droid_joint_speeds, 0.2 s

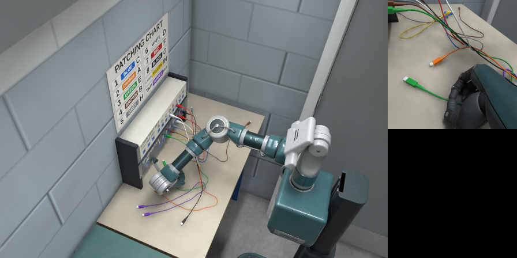R joints 89 7 -121 71 -98 103 23, 577 -106 -4, 40 -30 -87, -61 -79 -1, 0, tips 18 39 106, 20 50 108, 7 44 64, -10 42 57, -22 41 52. Torso joints 632. Base. Camera 145 774 1345, 25 -65 -72, -92 -39 4

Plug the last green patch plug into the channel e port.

[-0.03, -0.14, 0.06, 0.08, 0.08, 0.10, 0.21, 1.00, 0.000, 0.000, 0.000, 0.000, 0.000, 0.000, 0.000, 0.000, 0.000, 0.000, 0.000, 0.000, 0.000, 0.000, 0.000, 0.000, 0.000, 0.000, 0.00]
